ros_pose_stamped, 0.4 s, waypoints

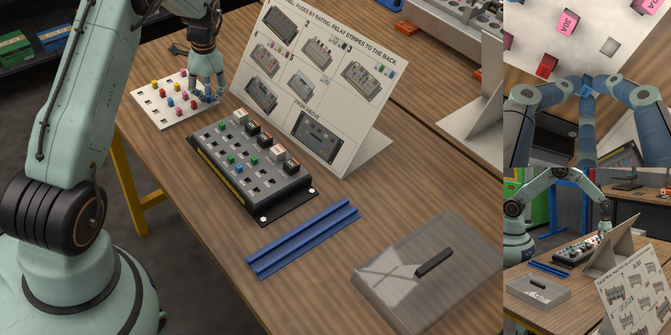R 497 231 34, 1 1 -100, 98 -19 1, 13, tips 0 -15 147, 13 7 148, -12 7 148. Base. Camera -138 -516 861, 48 45 -76, 68 -73 0
pose: {position: {x: 0.4969, y: 0.2305, z: 0.0341}, orientation: {x: 0.771, y: 0.637, z: 0.006, w: 0.000}}
gripper: {position: 0.0129}
thumb: {thumb_x: 0.0000, thumb_y: -0.0148, thumb_z: 0.1473}
index: {index_x: 0.0125, index_y: 0.0072, index_z: 0.1477}
middle: {middle_x: -0.0122, middle_y: 0.0069, middle_z: 0.1479}
base: {forward: 0.0000, left: 0.0000, turn_left: 0.000}

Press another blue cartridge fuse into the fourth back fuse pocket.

pose: {position: {x: 0.4963, y: 0.2299, z: 0.0402}, orientation: {x: 0.771, y: 0.637, z: 0.006, w: 0.000}}
gripper: {position: 0.0000}
thumb: {thumb_x: 0.0000, thumb_y: -0.0078, thumb_z: 0.1423}
index: {index_x: 0.0025, index_y: 0.0012, index_z: 0.1408}
middle: {middle_x: -0.0024, middle_y: 0.0013, middle_z: 0.1415}
